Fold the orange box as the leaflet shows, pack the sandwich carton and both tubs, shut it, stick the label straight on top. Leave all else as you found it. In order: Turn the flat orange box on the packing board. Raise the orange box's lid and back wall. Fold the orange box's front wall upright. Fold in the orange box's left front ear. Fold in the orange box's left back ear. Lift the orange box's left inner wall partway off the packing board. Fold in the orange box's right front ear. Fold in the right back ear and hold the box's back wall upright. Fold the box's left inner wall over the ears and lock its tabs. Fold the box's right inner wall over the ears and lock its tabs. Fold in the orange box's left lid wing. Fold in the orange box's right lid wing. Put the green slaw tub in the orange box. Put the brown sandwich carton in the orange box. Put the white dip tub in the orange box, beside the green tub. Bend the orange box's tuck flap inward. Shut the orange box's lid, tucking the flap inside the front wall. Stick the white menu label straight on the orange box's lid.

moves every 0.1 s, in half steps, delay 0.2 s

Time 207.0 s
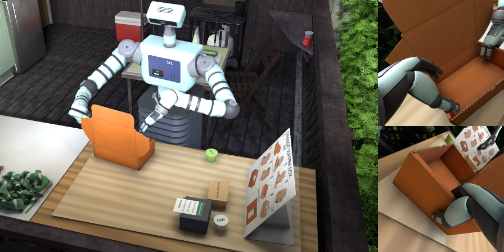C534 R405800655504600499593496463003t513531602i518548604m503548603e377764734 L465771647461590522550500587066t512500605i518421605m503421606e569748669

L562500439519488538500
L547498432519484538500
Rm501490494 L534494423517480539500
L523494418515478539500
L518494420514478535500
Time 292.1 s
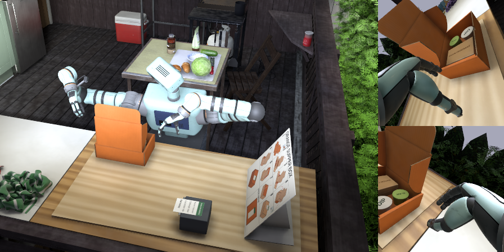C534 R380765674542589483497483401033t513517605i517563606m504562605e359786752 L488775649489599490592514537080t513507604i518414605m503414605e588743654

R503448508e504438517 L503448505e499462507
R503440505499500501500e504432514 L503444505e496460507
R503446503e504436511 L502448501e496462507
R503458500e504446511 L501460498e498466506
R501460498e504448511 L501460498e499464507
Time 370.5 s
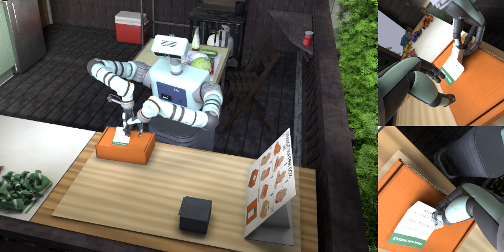C534 R434782665487571431533569565000t513534604i518541605m503542605e389733735 L447773642500600501598500482037t513485604i518436606m503436605e535756653

hold
R501498502499502498500
R501498502498506494500
R503500501497510492500
R502500499499512490500
R500500500499510492500
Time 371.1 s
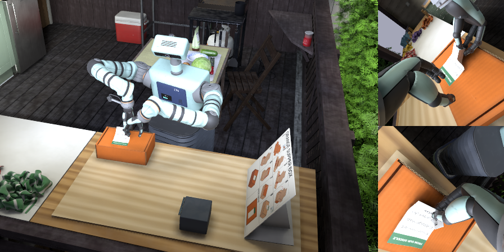C534 R434782665487571431536568564000t513534604i518541605m503542605e389734735 L447773642500600500598500482037t513485604i518436606m503436605e535756653

R501498502499506496500
hold
R501498502
hold
L492502503
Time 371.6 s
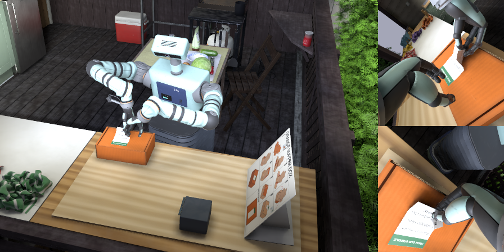C534 R434782664486571431544567560000t513534604i518541605m503542605e388735736 L447773642500600500598500482037t513485604i518436606m503436605e535756653

L471512508
L453522510
L445526513
L445524513
L445524513498502501500
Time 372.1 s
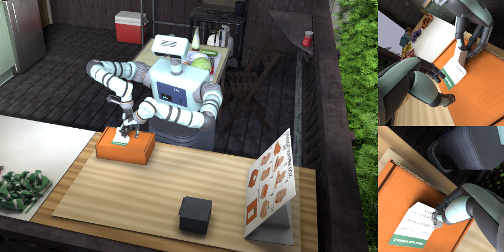C534 R434782664486571431544567560000t513534604i518541605m503542605e388735736 L441776643500600501598500482037t513485604i518436606m503436605e530757654

L455524511
L477522508
L495522504
L501522502
L503518501
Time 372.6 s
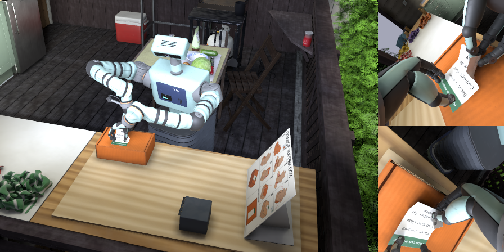C534 R434782664486571431544567560000t513534604i518541605m503542605e388735735 L429783645501600500598500481037t513485604i518436606m503436605e519760656

hold
hold
hold
L503506501
L505488507m500499501
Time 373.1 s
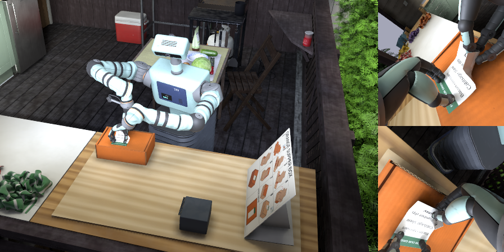C534 R435782665486571431544567560000t513534604i518541605m503542605e388735735 L429785645499600500598501481037t512485604i517436605m503436605e519762656

L507474519
Rt502512496i498494498m501496498 L511476538
L513492544m500501500
L507510527
L503518508
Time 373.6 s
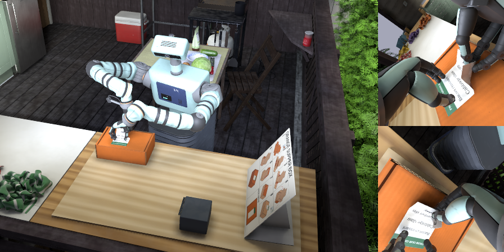C534 R434782664486571431544567560000t513534604i518541605m504542605e388735736 L430782650500600500598500482038t512485604i518436606m503435606e522760655

L500522500
L500518500
Rt502512495i500492497 L503516501
Rt502513494m500494497 Lm500499500
Rt502514494i499491496
